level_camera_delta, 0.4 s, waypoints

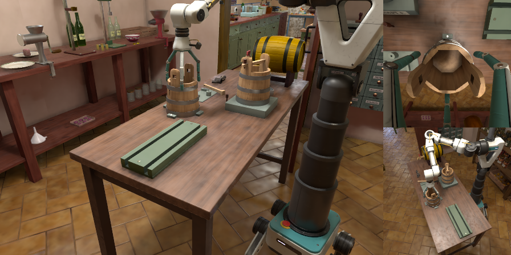R -41 373 1209, 0 100 0, -87 0 -49, 155, tips 0 -84 199, 73 42 200, -72 42 200. Base. Camera 517, 0 45 89, 100 0 0

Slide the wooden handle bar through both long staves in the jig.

R500419500500500500499t500500500i500500500m500500500 B500500500
